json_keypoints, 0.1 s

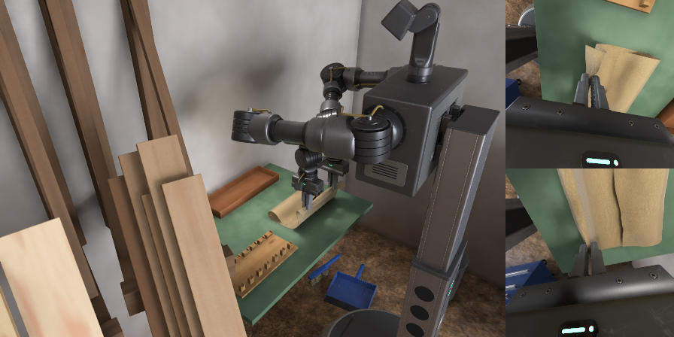R 331 -88 99, 0 0 -100, 100 -7 0, 7. L 342 88 101, 0 0 -100, 100 -7 0, 7. Base. Camera -265 1115 963, 55 -66 -51, -78 -62 -5
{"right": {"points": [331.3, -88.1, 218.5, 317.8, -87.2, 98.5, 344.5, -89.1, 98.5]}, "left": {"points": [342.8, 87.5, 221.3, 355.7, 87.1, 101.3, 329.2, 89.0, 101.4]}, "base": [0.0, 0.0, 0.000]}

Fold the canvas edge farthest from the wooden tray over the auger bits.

{"right": {"points": [380.4, -92.3, 243.4, 367.9, -91.8, 123.4, 391.9, -93.5, 123.3]}, "left": {"points": [393.2, 83.0, 247.2, 404.7, 82.7, 127.1, 380.6, 84.5, 127.2]}, "base": [-0.1, 0.0, 0.000]}
